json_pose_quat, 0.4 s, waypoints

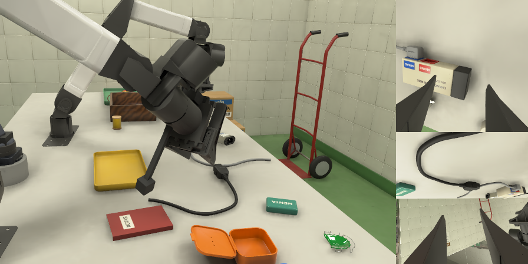R 416 -149 101, 51 63 -58, -78 63 0, 52. L 415 308 86, -6 -29 -95, -9 95 -29, 75. Camera 316 -776 358, 14 94 -31, 99 -14 4
{"right": {"position": [0.416, -0.149, 0.101], "rotation": [0.416, -0.385, 0.800, 0.197], "gripper": 0.052}, "left": {"position": [0.415, 0.308, 0.086], "rotation": [0.035, 0.042, -0.988, 0.147], "gripper": 0.075}}

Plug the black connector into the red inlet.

{"right": {"position": [0.455, -0.110, 0.096], "rotation": [0.370, -0.503, 0.752, 0.209], "gripper": 0.053}, "left": {"position": [0.418, 0.314, 0.079], "rotation": [-0.040, -0.194, -0.953, 0.229]}}
